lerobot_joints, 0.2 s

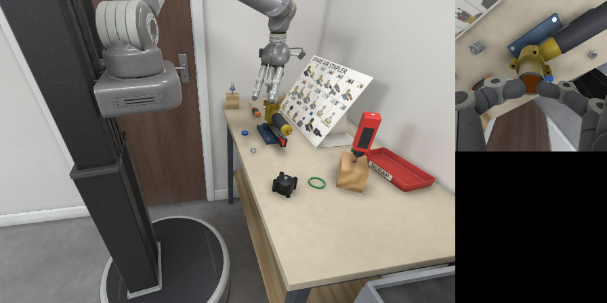R joints -70 61 -76 115 46 78 74, 532 119 1008, 1 0 -100, -68 -73 -1, 13, tips 0 -19 156, 30 118 163, 0 17 158, -30 122 159. Torso joints 861. Base. Camera 121 -681 1295, 22 81 -54, 96 -27 -1
{"j1.pos": -69.7, "j2.pos": 61.1, "j3.pos": -76.0, "j4.pos": 114.8, "j5.pos": 45.9, "j6.pos": 78.4, "j7.pos": 73.9, "grip.pos": 8, "thumb_x.pos": 0.0, "thumb_y.pos": -19.0, "thumb_z.pos": 156.4, "index_x.pos": 30.3, "index_y.pos": 118.4, "index_z.pos": 162.5, "middle_x.pos": 0.0, "middle_y.pos": 16.8, "middle_z.pos": 158.4, "ring_x.pos": -30.3, "ring_y.pos": 122.2, "ring_z.pos": 159.3, "t1.pos": 861.1, "forward.pos": 0.0, "left.pos": 0.0, "turn_left.pos": 0.0}

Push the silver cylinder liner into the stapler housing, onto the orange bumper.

{"j1.pos": -69.0, "j2.pos": 62.3, "j3.pos": -74.5, "j4.pos": 114.7, "j5.pos": 47.3, "j6.pos": 77.7, "j7.pos": 73.7, "grip.pos": 9, "thumb_x.pos": 0.0, "thumb_y.pos": -19.6, "thumb_z.pos": 157.8, "index_x.pos": 30.3, "index_y.pos": 122.5, "index_z.pos": 158.6, "middle_x.pos": 0.0, "middle_y.pos": 17.8, "middle_z.pos": 160.0, "ring_x.pos": -30.3, "ring_y.pos": 125.3, "ring_z.pos": 156.2, "t1.pos": 860.2, "forward.pos": 0.0, "left.pos": 0.0, "turn_left.pos": 0.0}
